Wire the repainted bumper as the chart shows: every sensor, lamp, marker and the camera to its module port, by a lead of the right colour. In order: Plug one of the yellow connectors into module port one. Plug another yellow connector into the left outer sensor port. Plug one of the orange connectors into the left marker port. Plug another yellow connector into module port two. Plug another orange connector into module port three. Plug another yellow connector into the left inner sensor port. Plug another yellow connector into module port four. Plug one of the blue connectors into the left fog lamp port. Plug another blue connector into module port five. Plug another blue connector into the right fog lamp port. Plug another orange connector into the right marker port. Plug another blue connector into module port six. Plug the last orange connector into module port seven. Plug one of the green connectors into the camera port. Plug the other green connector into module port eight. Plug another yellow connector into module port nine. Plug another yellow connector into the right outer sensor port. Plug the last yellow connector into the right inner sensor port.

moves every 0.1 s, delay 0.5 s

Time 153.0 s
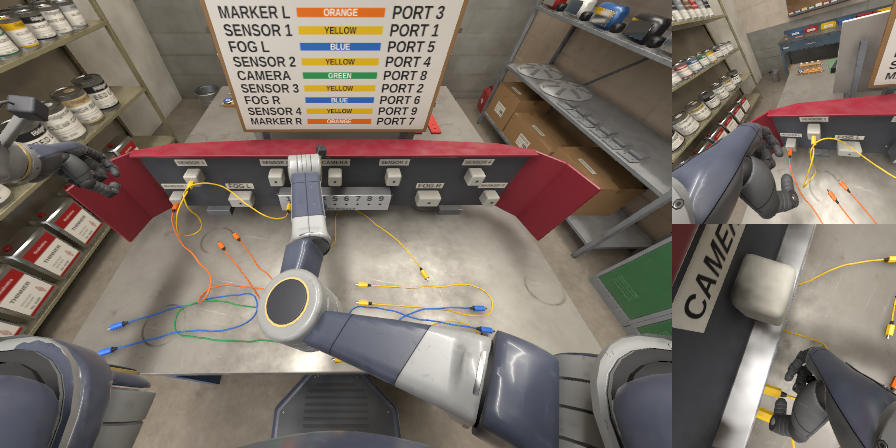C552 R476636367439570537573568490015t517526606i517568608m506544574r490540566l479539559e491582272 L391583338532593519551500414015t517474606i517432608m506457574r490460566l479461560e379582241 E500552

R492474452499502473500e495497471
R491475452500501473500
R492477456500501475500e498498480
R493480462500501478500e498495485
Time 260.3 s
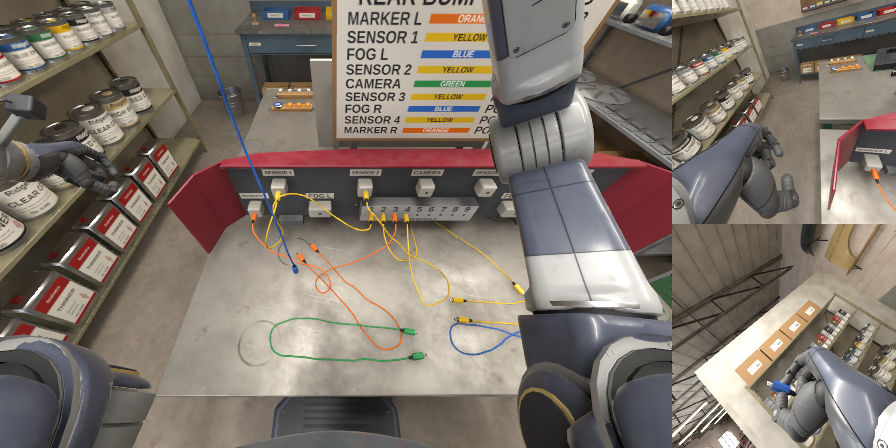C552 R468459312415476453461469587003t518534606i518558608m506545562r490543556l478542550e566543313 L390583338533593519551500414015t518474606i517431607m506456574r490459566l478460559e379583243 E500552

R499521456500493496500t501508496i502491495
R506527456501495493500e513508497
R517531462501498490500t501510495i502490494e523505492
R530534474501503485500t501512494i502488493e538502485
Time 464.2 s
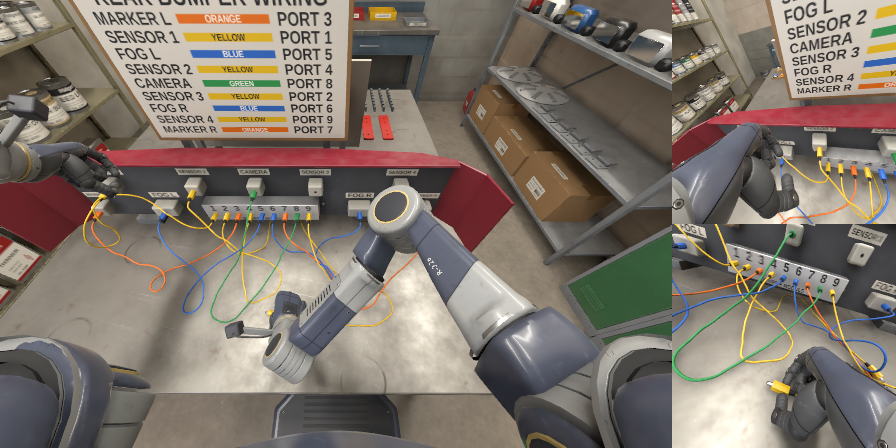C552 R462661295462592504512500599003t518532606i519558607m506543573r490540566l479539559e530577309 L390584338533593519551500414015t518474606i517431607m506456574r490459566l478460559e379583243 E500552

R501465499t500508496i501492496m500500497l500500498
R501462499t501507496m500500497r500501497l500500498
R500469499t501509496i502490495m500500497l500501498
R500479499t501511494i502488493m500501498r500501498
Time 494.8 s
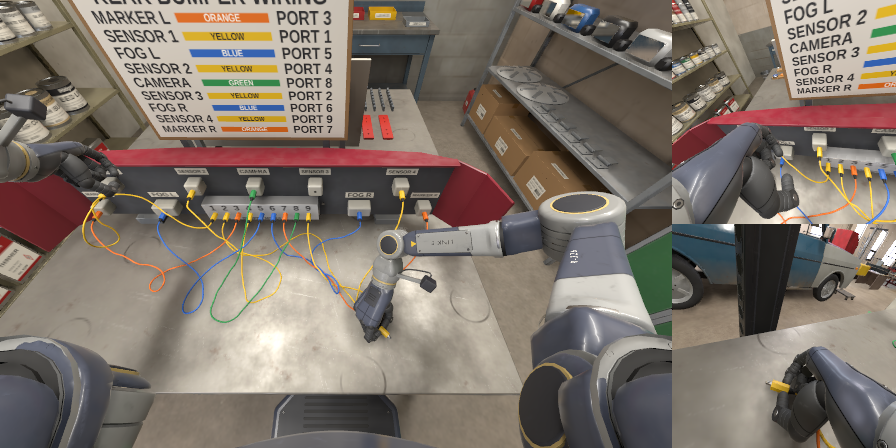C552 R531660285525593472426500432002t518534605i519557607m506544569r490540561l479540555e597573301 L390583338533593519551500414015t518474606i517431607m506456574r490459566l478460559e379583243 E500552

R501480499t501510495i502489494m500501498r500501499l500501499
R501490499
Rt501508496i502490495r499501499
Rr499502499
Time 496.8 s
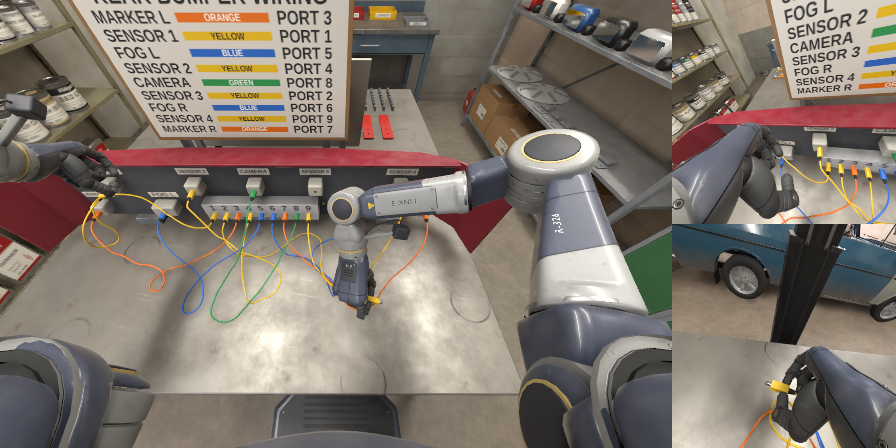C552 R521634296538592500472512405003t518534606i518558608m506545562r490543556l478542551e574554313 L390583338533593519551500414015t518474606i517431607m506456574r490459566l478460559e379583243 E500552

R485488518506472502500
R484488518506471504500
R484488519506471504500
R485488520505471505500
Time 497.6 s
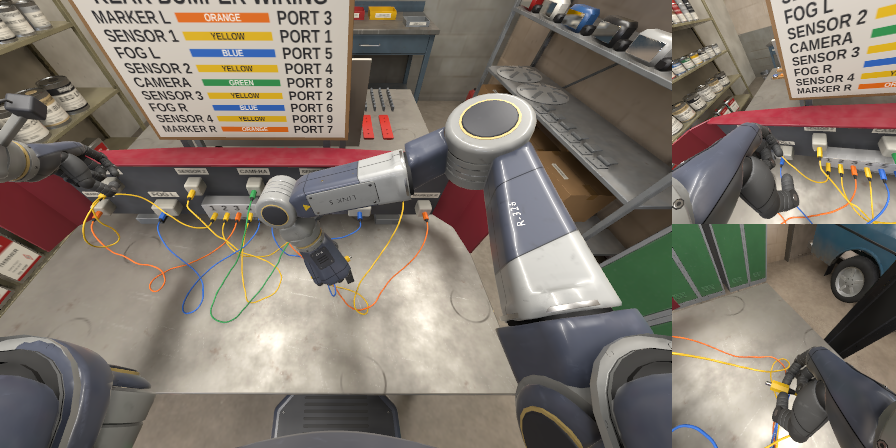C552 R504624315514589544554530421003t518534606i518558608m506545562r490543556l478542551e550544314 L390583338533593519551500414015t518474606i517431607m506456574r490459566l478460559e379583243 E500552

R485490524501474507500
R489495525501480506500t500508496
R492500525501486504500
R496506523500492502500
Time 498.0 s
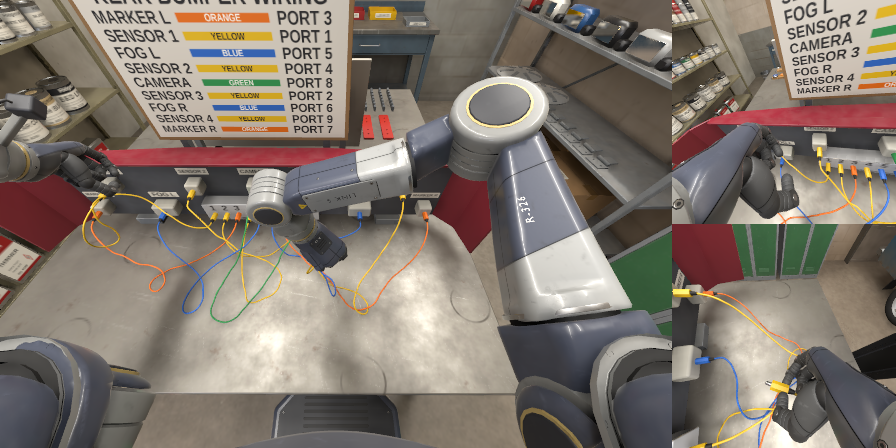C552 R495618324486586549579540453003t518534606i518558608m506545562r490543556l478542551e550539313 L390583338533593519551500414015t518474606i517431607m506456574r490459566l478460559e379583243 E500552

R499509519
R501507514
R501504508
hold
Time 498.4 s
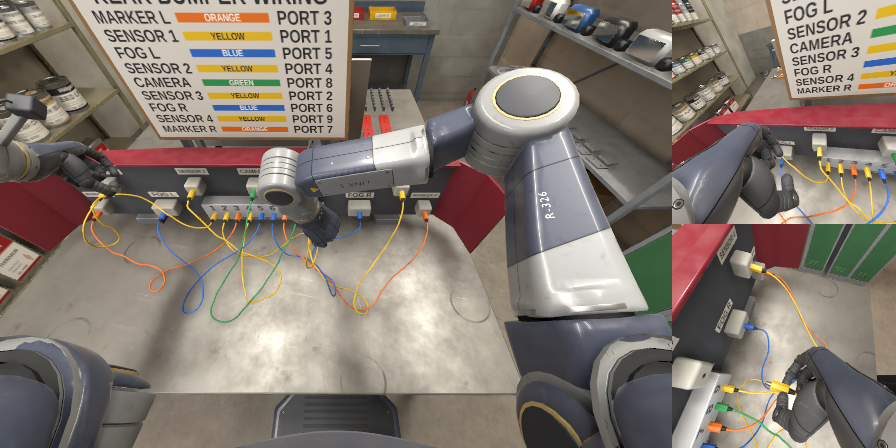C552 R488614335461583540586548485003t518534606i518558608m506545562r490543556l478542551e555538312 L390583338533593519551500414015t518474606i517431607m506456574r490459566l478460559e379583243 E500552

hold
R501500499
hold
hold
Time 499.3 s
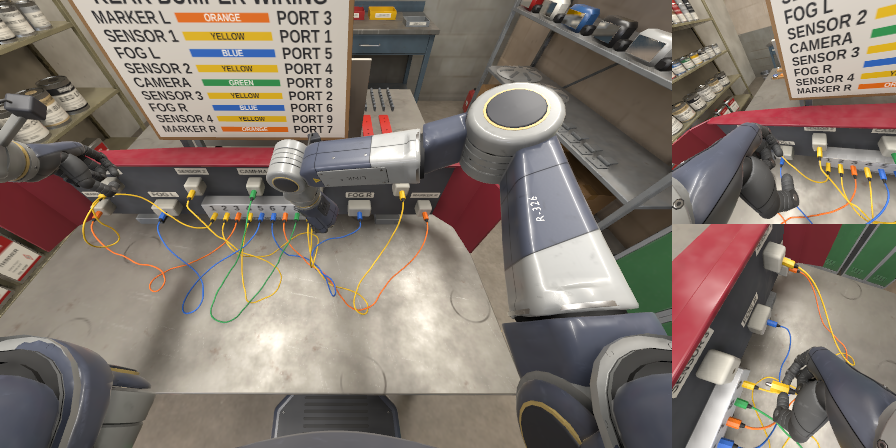C552 R486618345456582537586550491003t517534606i518558608m506545562r490543556l478542551e555541313 L390583338533593519551500414015t518474606i517431607m506456574r490459566l478460559e379583243 E500552

R502498514498503501500
R502498519497504500500
R502498520497503500500
R502499517
R502499513500501500500
R501499509
R501499507
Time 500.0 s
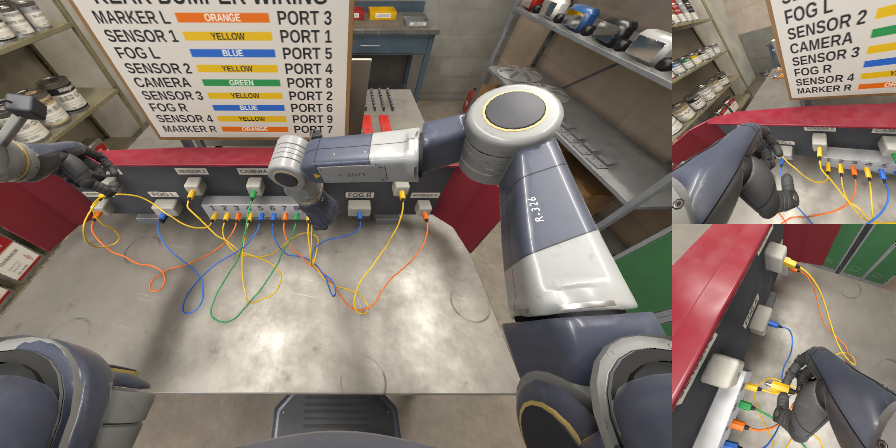C552 R486618348457582537586550488003t517534606i518558608m506545562r490543556l478542551e555542313 L390583338533593519551500414015t518474606i517431607m506456574r490459566l478460559e379583243 E500552

R501499506
R500499506
R500499508t502510495i502488493
R500499510t503512494i503486492
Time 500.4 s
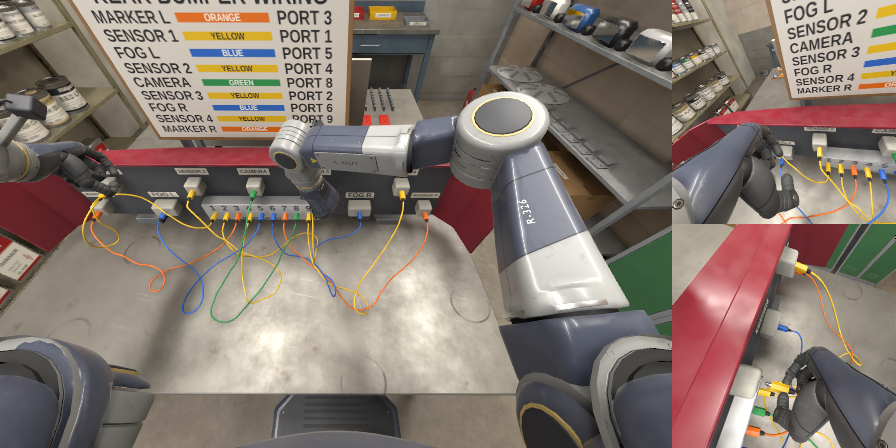C552 R487618356458583536585550484003t517534606i518558608m506545562r490543556l478542551e553544314 L390583338533593519551500414015t518474606i517431607m506456574r490459566l478460559e379583242 E500552

R500499511t503514493i503485490
R501499511t504515492i504483489
R500500508t504517491i504481487
R500499505t505518490
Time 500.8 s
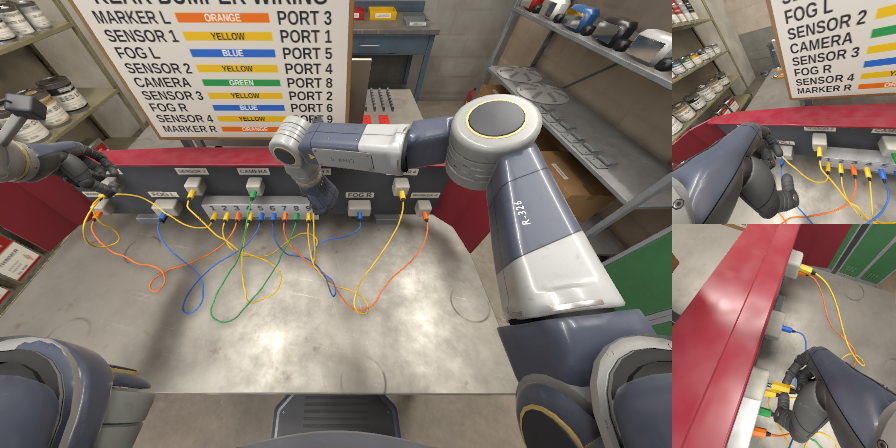C552 R486617359458584536585549484002t516534606i518558608m506545562r490543556l478542551e551545314 L390583338533593519551500414015t518474606i517431607m506456574r490459566l478460559e379583243 E500552

R501497505
hold
R501497501
R503498497
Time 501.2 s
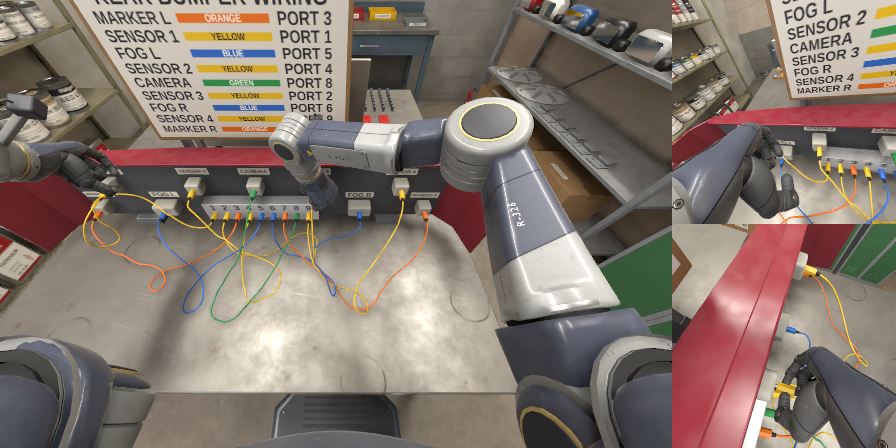C552 R486618362458584536585549484002t515535605i519558607m506545562r490543556l478542551e550546314 L390583338533593519551500414015t518474606i517431607m506456574r490459566l478460559e379583243 E500552

R503499495
R503499494
R502499496
R502499499
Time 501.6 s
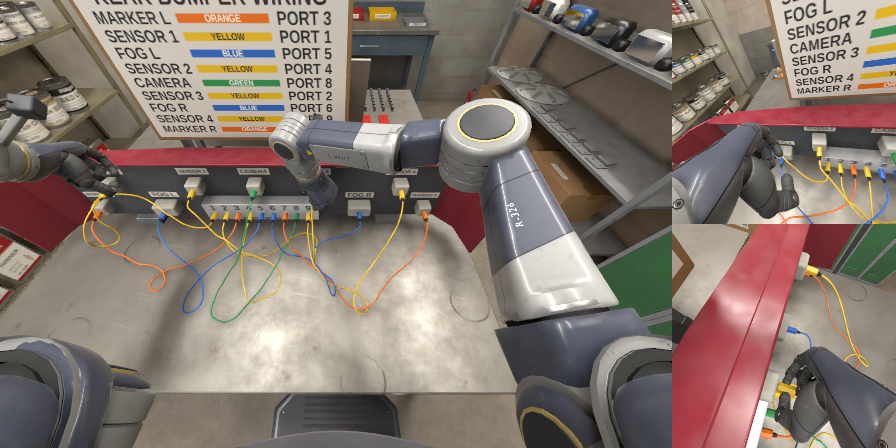C552 R486618362458584536585549484001t515535605i519558607m506545562r490543556l478542551e549546315 L390583338533593519551500414015t518474606i517431607m506456574r490459566l478460559e379583243 E500552

hold
hold
hold
R501497503499500500500
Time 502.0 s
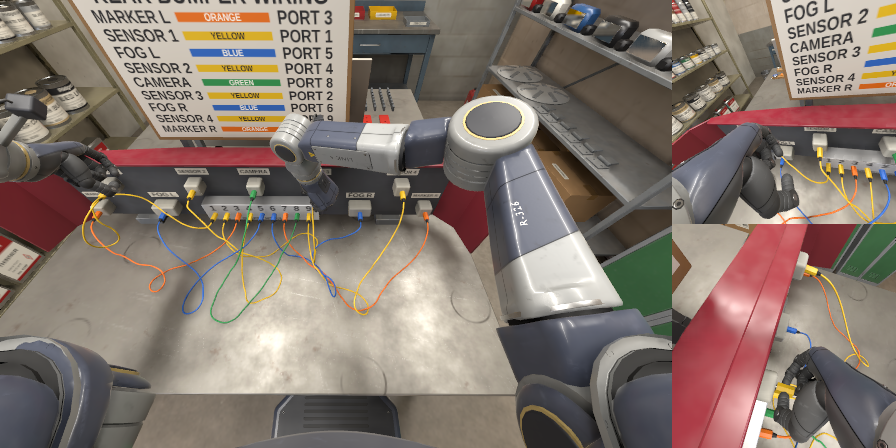C552 R487618361458583536585550484002t517535606i519557607m506545562r490543556l478542551e551545313 L390583338533593519551500414015t518474606i517431607m506456574r490459566l478460559e379583242 E500552

R499496506
R499496508
R500495509
R501496509498497501500
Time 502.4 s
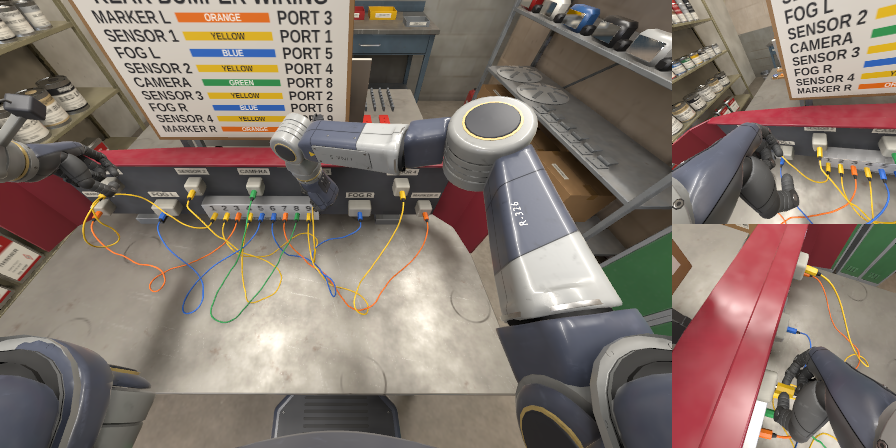C552 R487618361458583536585550484002t516535606i519557607m506545562r490543556l478542551e551545314 L390583338533593519551500414015t518474606i517431607m506456574r490459566l478460559e379583242 E500552

R501497508496495501500
R500497508500502500500
R498497508506511500500
R498498507506510501500
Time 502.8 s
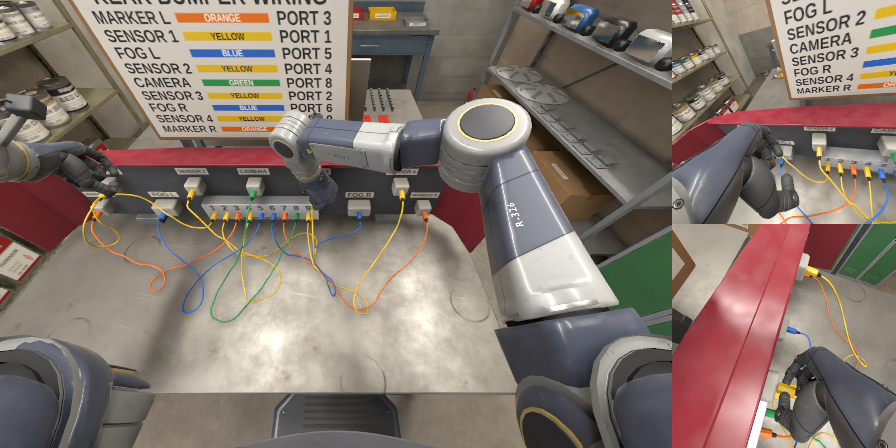C552 R486617362458584534586549484001t515535605i519558607m506545562r490543556l478542551e549546314 L390583338532593519551500414015t518474606i517431607m506456574r490459566l478460559e379583243 E500552

R499499507504503501500
R501500507506497500500
R502499506509493500500
R502498506504491500500
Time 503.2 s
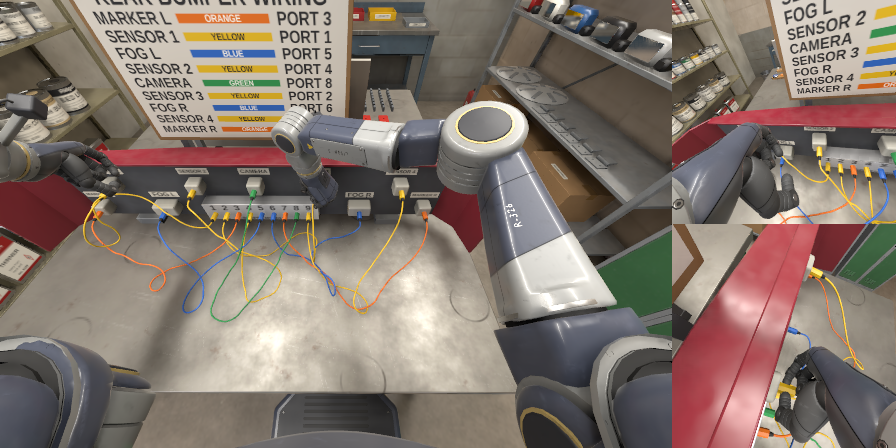C552 R486617363458585531586548483001t515536605i519558608m506545562r490543556l478542551e548547315 L390583338532593519551500414015t518474606i517431607m506456574r490459566l478460559e379583244 E500552

R502497506498492500500
R500496505495498500500
R499496504494505500500
R500497502497505501500
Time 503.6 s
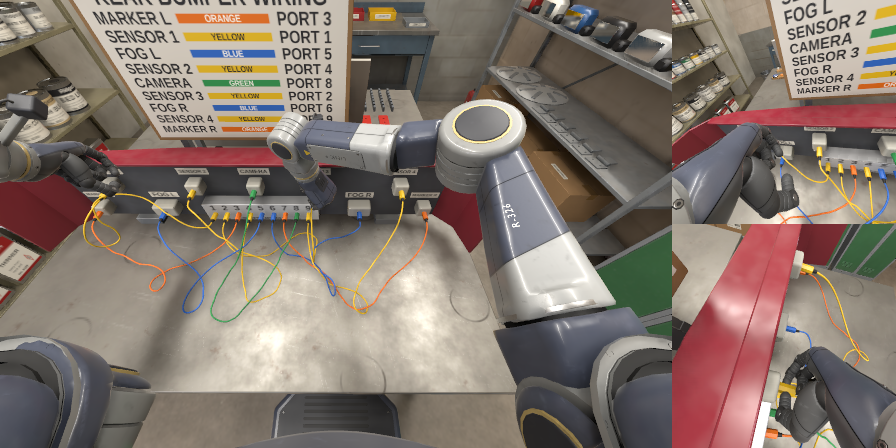C552 R486618363460582540585550481001t515536605i519558607m506545562r490543556l478542551e548546315 L390583338533593519551500414015t518474606i517431607m506456574r490459566l478460559e379583244 E500552

R502498500501502501500
R502498498
R502499497
R502499499
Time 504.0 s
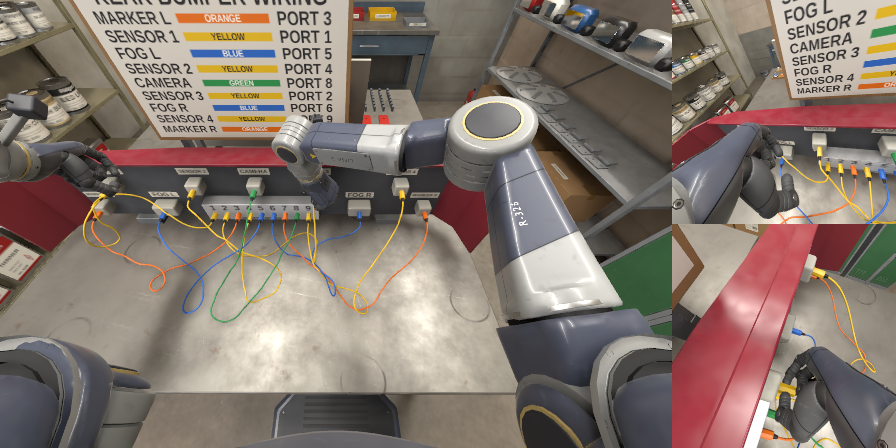C552 R486618363457583536586550489001t515536605i519558607m506545562r490543556l478542551e550546315 L390583338533593519551500414015t518474606i517431607m506456574r490459566l478460559e379583243 E500552

R502498502
Rt504519488i503482488
hold
hold
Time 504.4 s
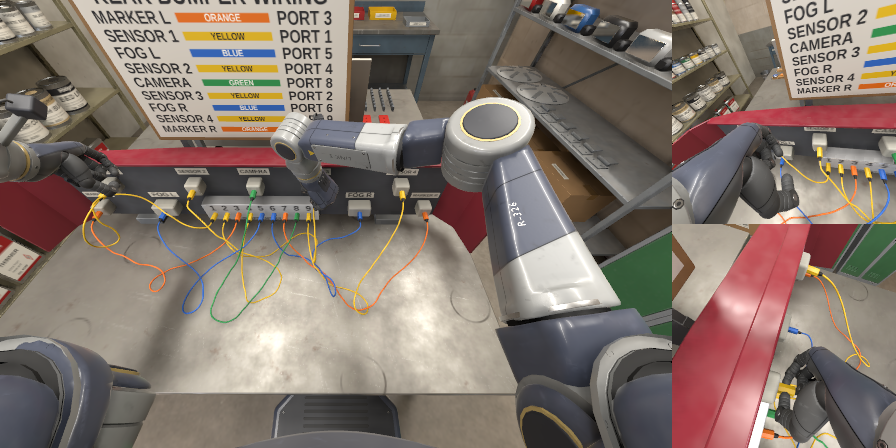C552 R486618362458583536585550484002t515535605i519558607m506545562r490543556l478542551e551546314 L390583338533593519551500414015t518474606i517431607m506456574r490459566l478460559e379583243 E500552

R502499500t504514493i502485492
R502499499t501505498i500494498
Rt500499500i500501500
Rt500498500i500502499
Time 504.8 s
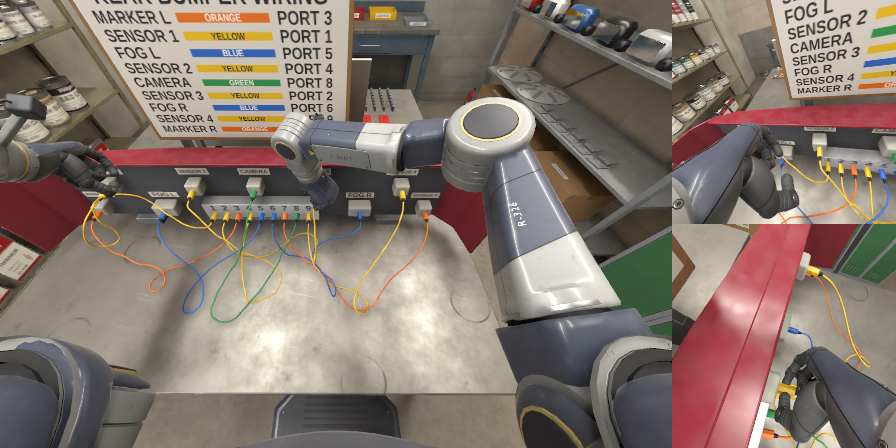C552 R487618362458583536585550484002t515535605i519558607m506545562r490543556l478542551e551546314 L390583338533593519551500414015t518474606i517431607m506456574r490459566l478460559e379583243 E500552

Rt500497500i500503499
Rt501496500i500503500
Rt501491501i499508500m500499505r500498504l500498504
R501499498t502494501i499506500m500499506l500499503
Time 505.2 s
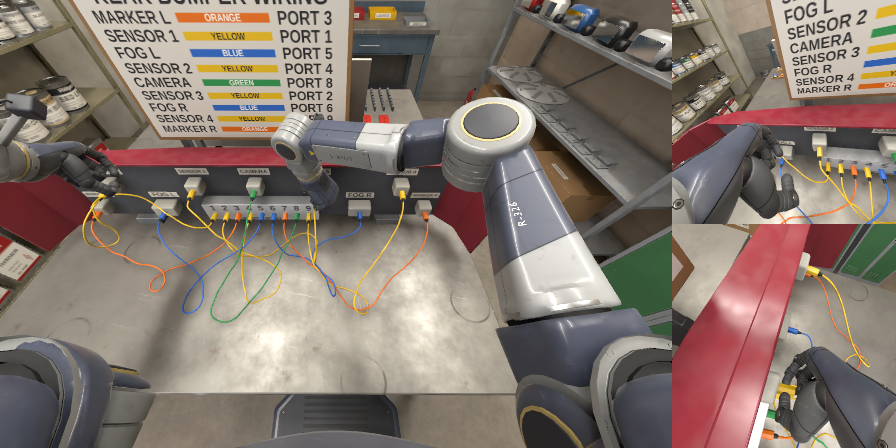C552 R487618362458583536585550484002t515535606i519558608m506545562r490543556l478542551e551546314 L390583338533593519551500414015t518474606i517431607m506456574r490459566l478460559e379583243 E500552

Rt502497500m500500506r500498507l501498505
R502497498i499501500m500500506r500500504l501500503
R504495497m500500505r500500504l500500503
R506490494m500499504l500500502
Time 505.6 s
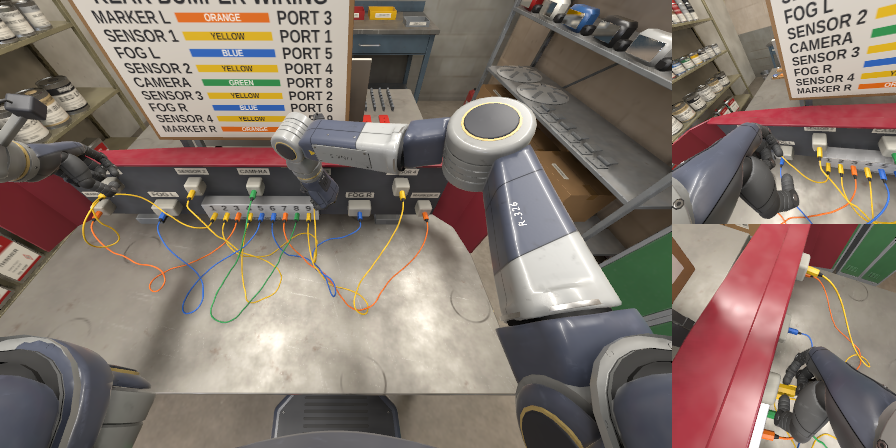C552 R487618362458583536585550484007t514531606i519562607m506545562r490543556l478542551e551546314 L390583338533593519551500414015t518474606i517431607m506456574r490459566l478460559e379583243 E500552

R508484488m500500502r500500502
R511480481m500500501r500500502l501500501
R514480473500500499500l501500501
R522484471500499497500r500499501
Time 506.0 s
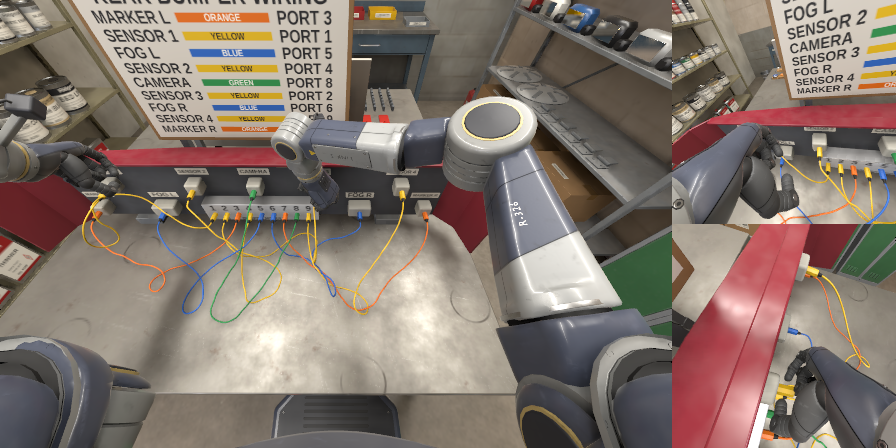C552 R487617362458583536585550484016t517525607i518568608m506544570r490541562l478540556e551545314 L390583338533593519551500414015t518474606i517431607m506456574r490459566l478460559e379583243 E500552

R534491473500499496500l500499501
R545497477500498495500
R553501481500498494500
R557504483499498493500e540494487
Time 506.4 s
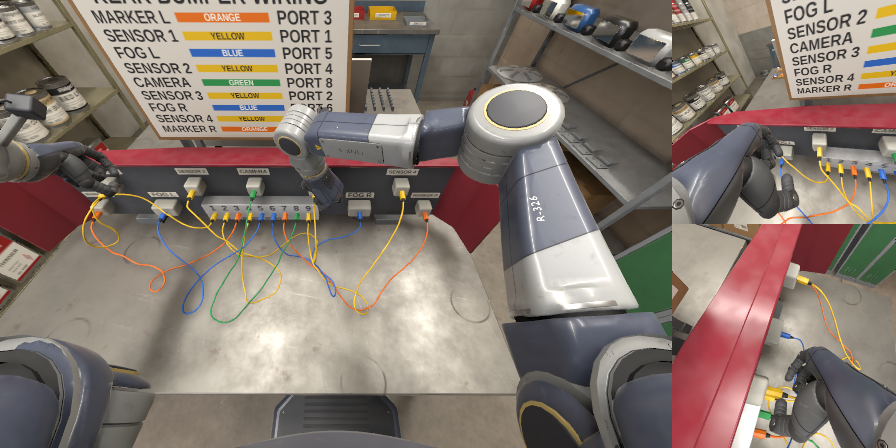C552 R490611357458583536585550484016t517525606i517568608m506544574r490541565l478540558e556541313 L390583338533593519551500414015t518474606i517431607m506456574r490459566l478460559e379583242 E500552

R557504483499498493500e542504487
R556504483500498493500e542507484
R556504484500499493500e543512482
R557504483500499493500e543518479
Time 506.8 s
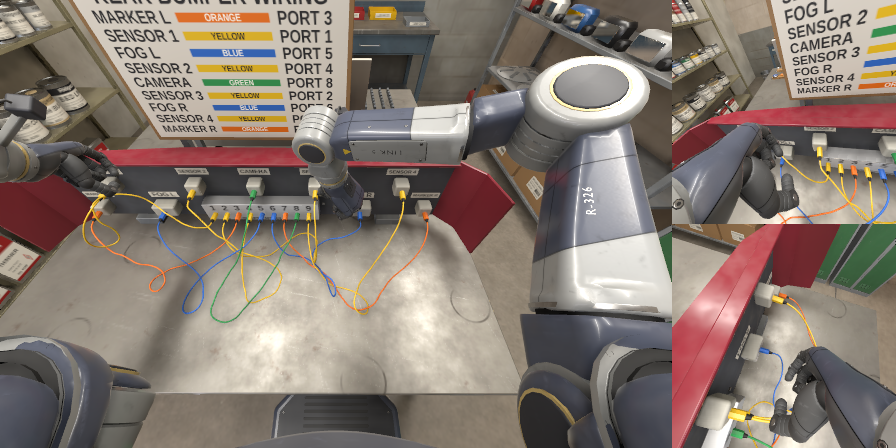C552 R504607346462585536588545486016t517525606i517568608m506544574r490540566l478539559e569533310 L390583338533593519551500414015t518474606i517431607m506456574r490459566l478460559e379583243 E500552

R557504483500498493500e543522475
R556504483501498493500e543524470
R556504484501498493500e540520465
R557504483501498492500e537514459
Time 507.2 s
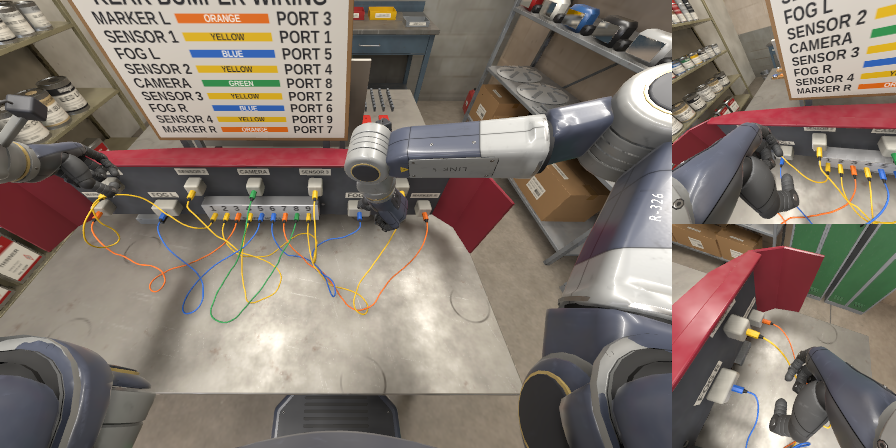C552 R528609339470589535593536489016t517525606i517568608m506544574r490540566l478539560e587533303 L390583338533593519550500414015t518474606i517431607m506456574r490459566l478460559e379583243 E500552

R556504483501498492500e532505455
R556504483501498493500
R556504483501498493500
R556504483501498493500
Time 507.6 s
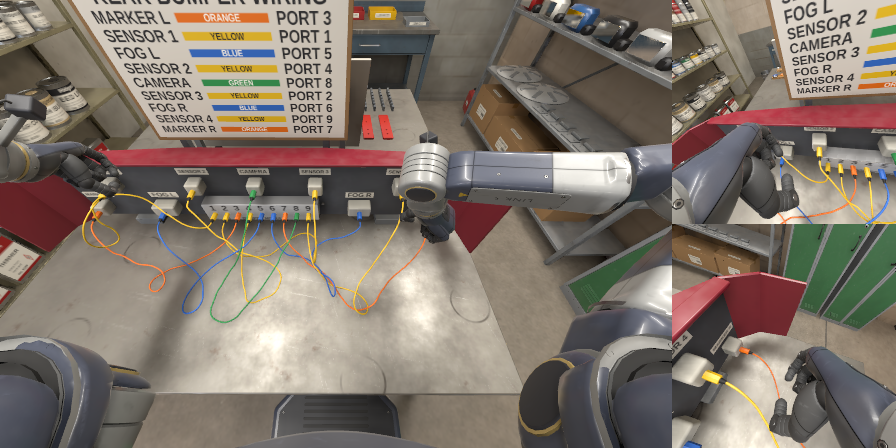C552 R553611332478591535596526492016t517525606i517568608m506544574r490540566l478539560e607542291 L390583338533593519551500414015t518474606i517431607m506456574r490459566l478460559e379583243 E500552

R556504483501498493500
R554503484501499493500
R550503485501499494500
R540503487501499495500
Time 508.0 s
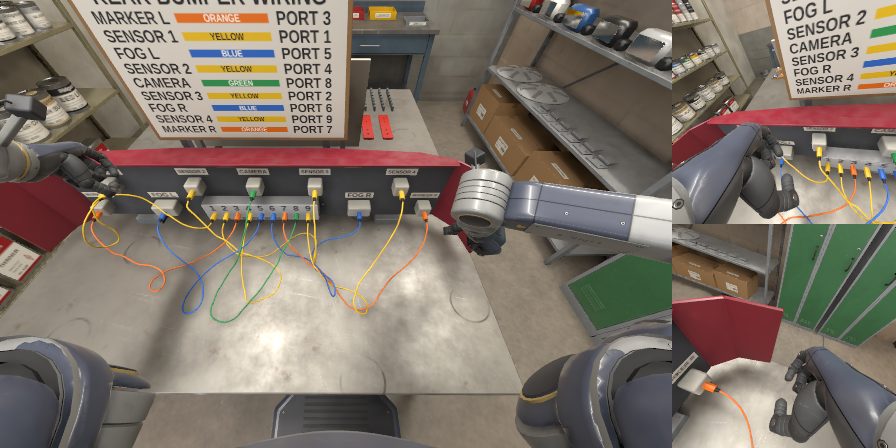C552 R578613325487593536599516495016t517525606i517568608m506544574r490540566l478539560e622544271 L390583338533593519551500414015t518474606i517431607m506456574r490459566l478460559e379583243 E500552

R527502491501499496500e501505474
R515501495e501510486
R506500498500500499500e502506493
hold
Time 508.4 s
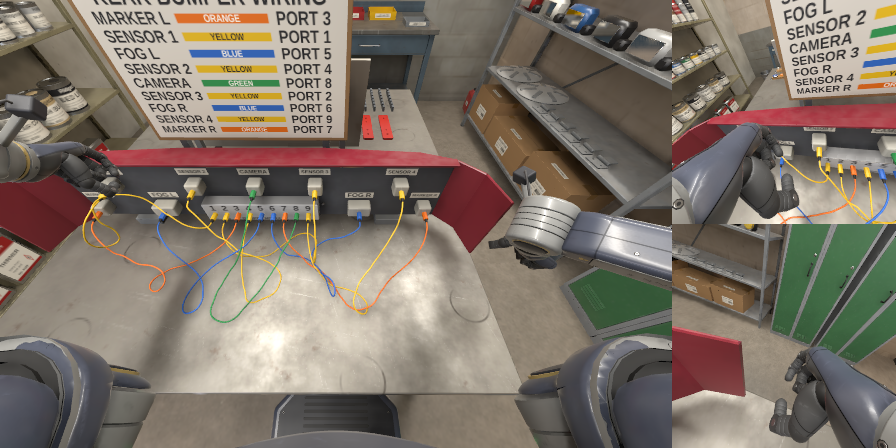C552 R602615319495593536600506498016t517525606i517568608m506544574r490540566l478539560e627540247 L390583338533593519551500414015t518474606i517431607m506456574r490459566l478460559e378583243 E500552

hold
hold
hold
L496497488
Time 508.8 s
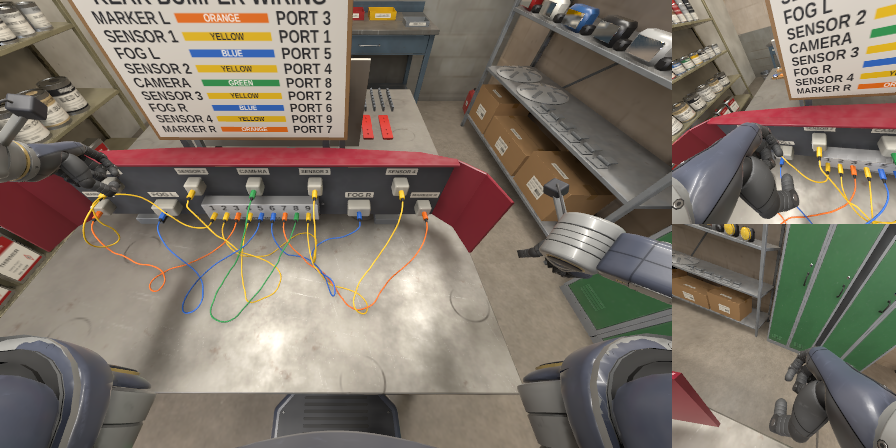C552 R615616315499593537600501500016t517525606i517568608m506544574r490540566l478539560e627540235 L390583338532593519551500414015t518474606i517431607m506456574r490459566l478460559e378583243 E500552

L491495476
L486493465
L483492458
L482491456
L483491457
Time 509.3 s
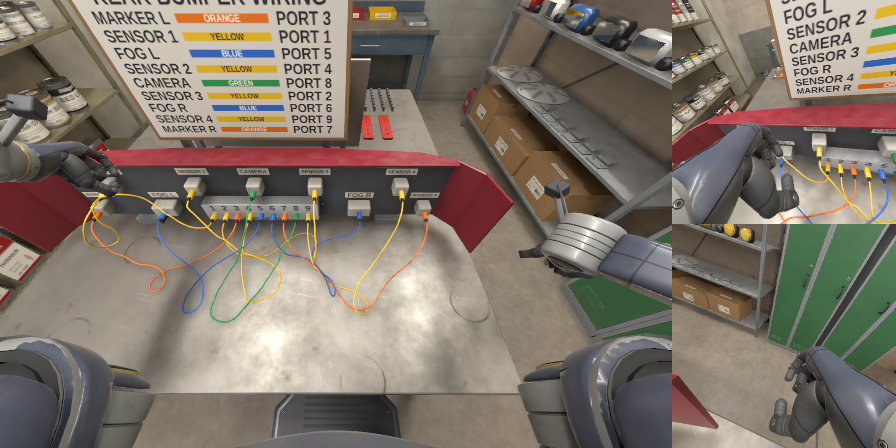C552 R616616315500593537600500500016t517525606i517568608m506544574r490540566l478539560e627541235 L390583338532593519551500414015t518474606i517431607m506456574r490459566l478460559e379583243 E500552

L483492459
L484493461e507505480
L487494467e506508490
L491495475e504508498
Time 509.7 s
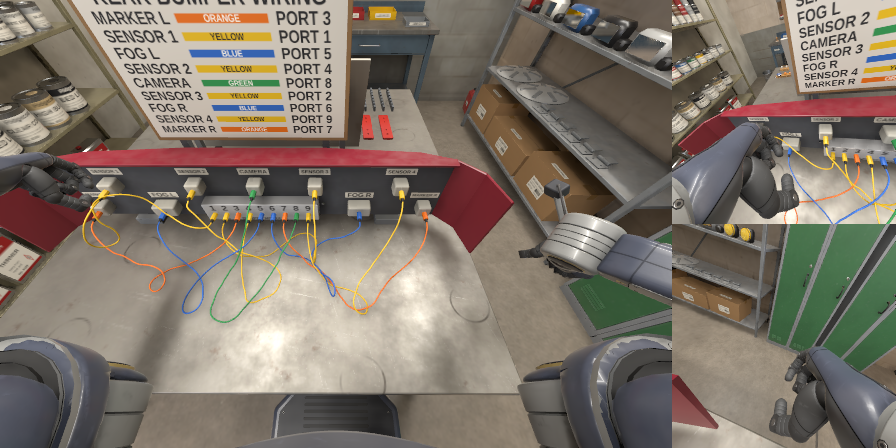C552 R616616315500593537600500500016t517525606i517568608m506544574r490540566l478539560e627541235 L384581324532593519551500414015t518474606i517431607m506456574r490459566l478460559e379585232 E500552

L495497486e502505501
hold
hold
hold
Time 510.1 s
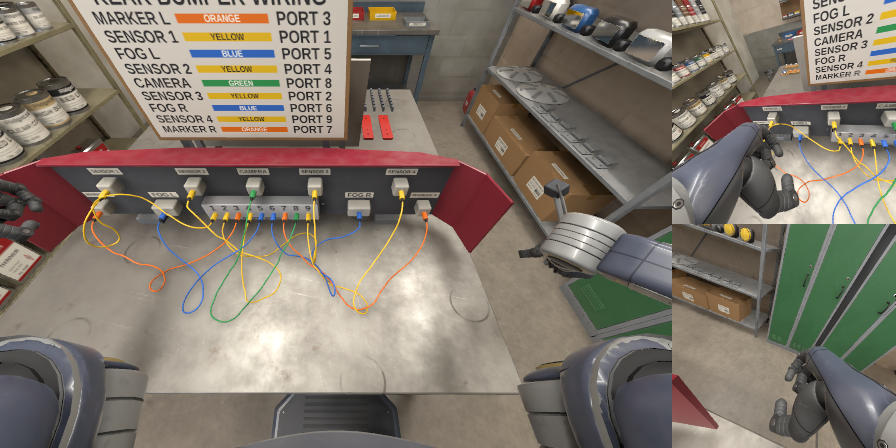C552 R616616315500593537600500500016t517525606i517568608m506544574r490540566l478539560e627541235 L377577307532593519551500414015t518474606i517431607m506456574r490459566l478460559e382586221 E500552

hold
L500499499
hold
hold
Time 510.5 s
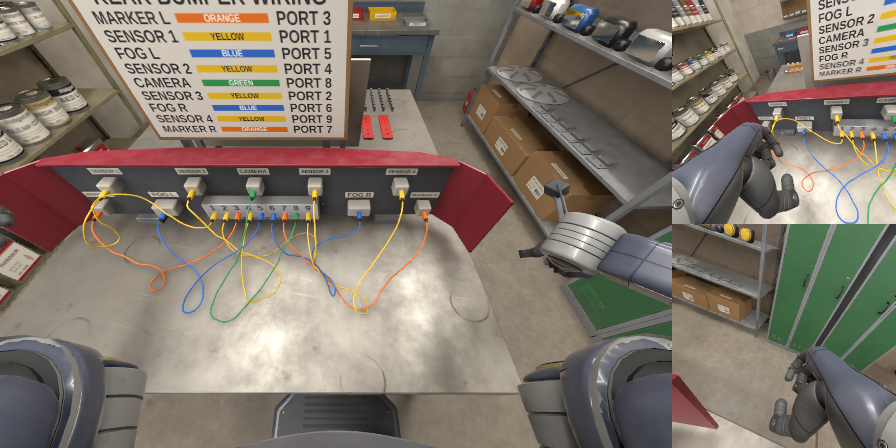C552 R616616315500593537600500500016t517525606i517568608m506544574r490540566l478539560e627541235 L374576300533593519551500414015t518474606i517431607m506456574r490459566l478460559e384589220 E500552

hold
hold
hold
hold
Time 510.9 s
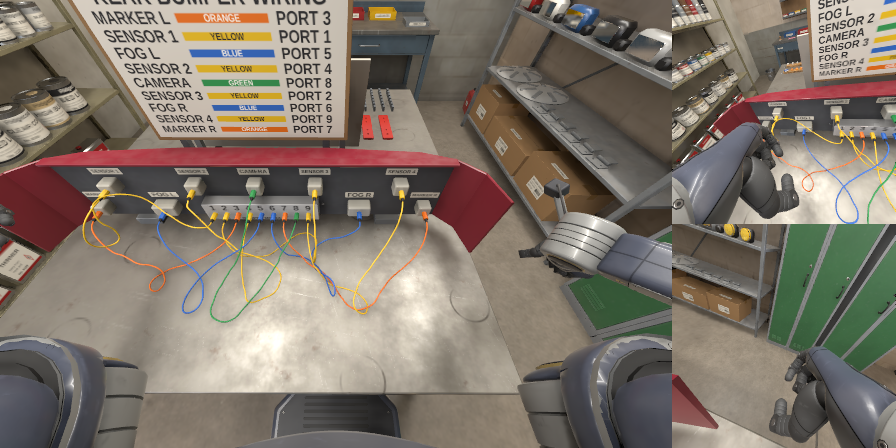C552 R616616315500593537600500500016t517525606i517568608m506544574r490540566l478539560e627541235 L374576300533593519551500414015t518474606i517431607m506456574r490459566l478460559e383589220 E500552

hold
hold
hold
hold
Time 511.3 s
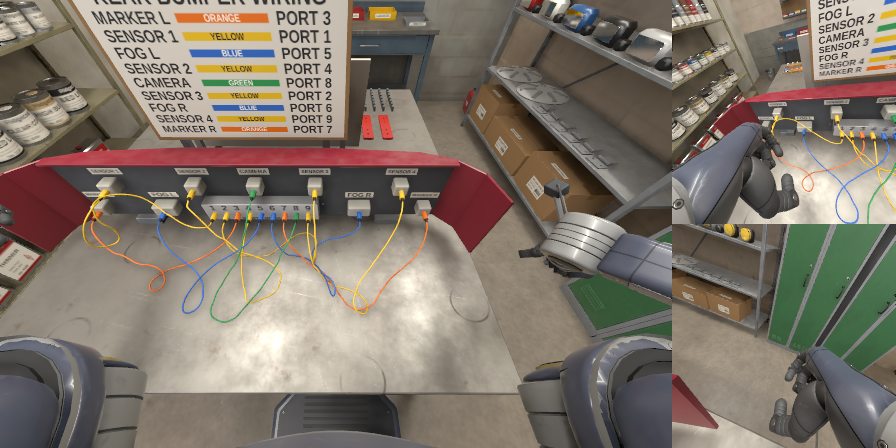C552 R616616315500593537600500500016t517525606i517568608m506544574r490540566l478539560e627541235 L374576300533593519550500414015t518474606i517431607m506456574r490459566l478460559e383589220 E500552

done
